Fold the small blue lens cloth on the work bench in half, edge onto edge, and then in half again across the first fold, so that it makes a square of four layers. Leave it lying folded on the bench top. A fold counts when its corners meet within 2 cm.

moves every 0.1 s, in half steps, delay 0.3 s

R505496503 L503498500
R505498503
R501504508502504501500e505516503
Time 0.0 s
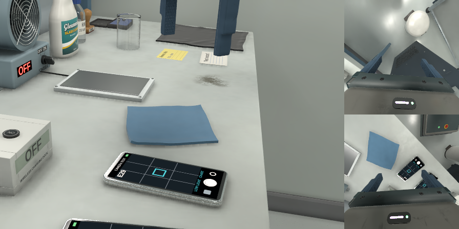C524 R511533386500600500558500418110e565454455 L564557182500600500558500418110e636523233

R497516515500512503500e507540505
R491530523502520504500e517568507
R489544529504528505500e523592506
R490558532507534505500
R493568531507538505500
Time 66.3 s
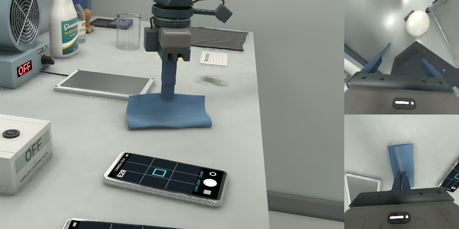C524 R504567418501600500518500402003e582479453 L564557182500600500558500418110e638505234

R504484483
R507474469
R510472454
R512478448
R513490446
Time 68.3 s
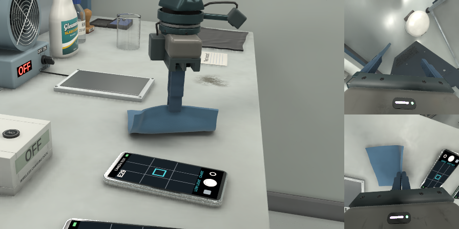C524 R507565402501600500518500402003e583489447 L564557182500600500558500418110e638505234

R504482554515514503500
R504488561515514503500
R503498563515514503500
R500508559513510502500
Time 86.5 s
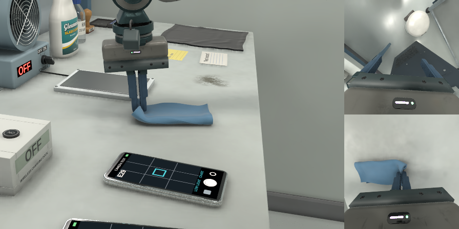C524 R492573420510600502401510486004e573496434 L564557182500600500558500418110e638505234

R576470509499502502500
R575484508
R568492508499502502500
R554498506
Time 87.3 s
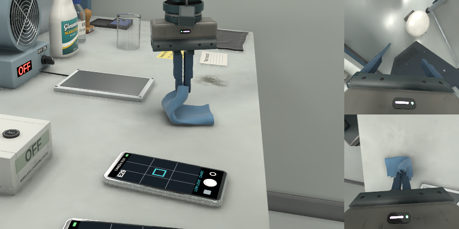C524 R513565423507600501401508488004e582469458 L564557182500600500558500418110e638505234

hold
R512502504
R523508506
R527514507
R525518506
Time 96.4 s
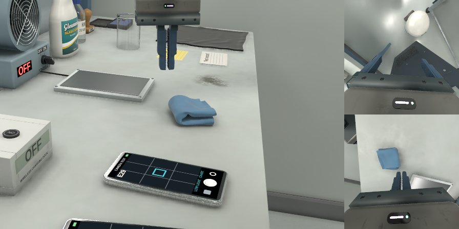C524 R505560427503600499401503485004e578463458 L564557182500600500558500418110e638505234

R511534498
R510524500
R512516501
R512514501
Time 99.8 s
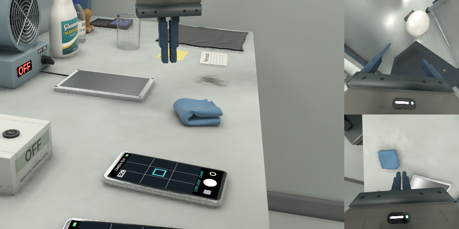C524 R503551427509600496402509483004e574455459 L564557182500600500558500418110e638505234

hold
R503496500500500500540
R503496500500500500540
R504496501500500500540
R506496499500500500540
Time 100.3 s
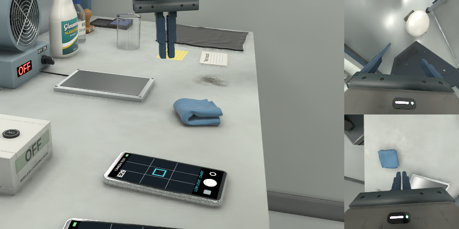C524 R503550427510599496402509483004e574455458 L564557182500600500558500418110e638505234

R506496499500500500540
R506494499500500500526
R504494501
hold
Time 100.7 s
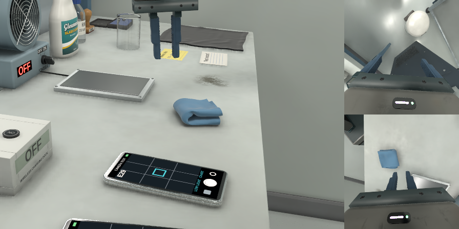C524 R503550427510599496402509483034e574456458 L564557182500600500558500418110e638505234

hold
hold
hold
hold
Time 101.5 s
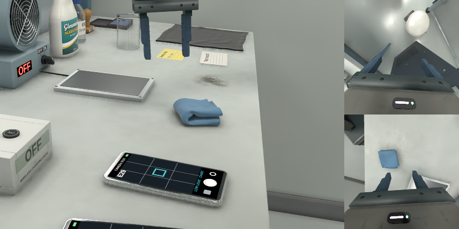C524 R503550427510599496402509483060e574456458 L564557182500600500558500418110e638505234

hold
hold
hold
hold
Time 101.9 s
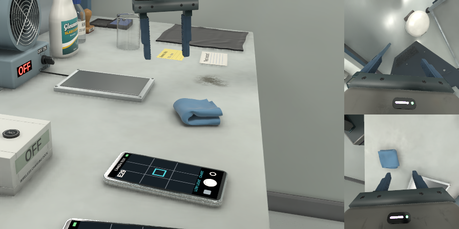C524 R503550427510599496402509483060e574456458 L564557182500600500558500418110e638505234

done
